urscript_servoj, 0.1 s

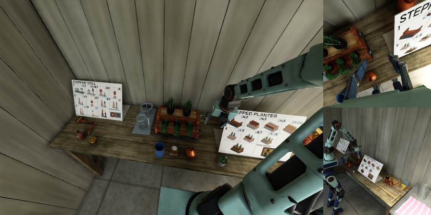R joints 54 18 46 127 -27 28 21, 456 -92 221, 25 -4 -97, -16 -99 0, 78. Torso joints 421. Base. Camera 0 147 760, 70 11 -71, 15 -99 0
servoj([0.9401, 0.3171, 0.8037, 2.2148, -0.4776, 0.4907, 0.3733])
rq_move(111)
set_torso([0.421])
set_base([0.000, 0.000, 0.0000])

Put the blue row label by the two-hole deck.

servoj([1.1613, 0.2688, 0.8950, 2.2231, -0.3511, 0.5043, 0.1225])
